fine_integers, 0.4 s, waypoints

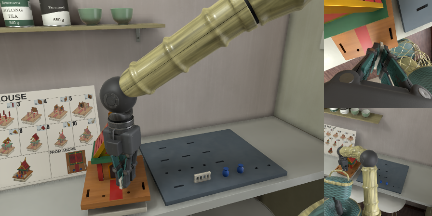R 531 253 131, 0 0 -100, -61 -80 0, 7. Camera -17 289 535, 90 -23 -36, -25 -97 -2
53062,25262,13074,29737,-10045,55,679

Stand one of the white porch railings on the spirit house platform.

52440,32028,13347,31001,-5304,27,0
